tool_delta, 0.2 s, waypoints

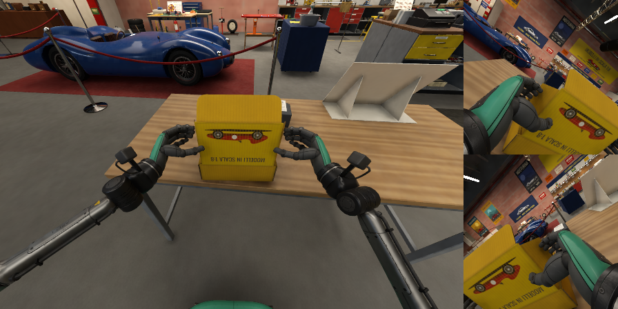R 148 309 371, -83 17 54, 51 -19 84, 62, tips 15 8 124, 20 86 125, 4 85 125, -13 85 122, -28 88 110. L -109 308 380, 86 17 48, 45 19 -87, 62, tips 15 -8 124, 21 -86 125, 4 -85 125, -13 -86 121, -28 -88 110. Base. Head 2 35. Camera 1270, 0 70 71, 100 0 0

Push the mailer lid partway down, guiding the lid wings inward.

R504498516500502499501t500500500i500500500m500500500r500500500 L503502516500498499499t500500500i500501500m500500500r500500500l500500500 B500500500 E501500
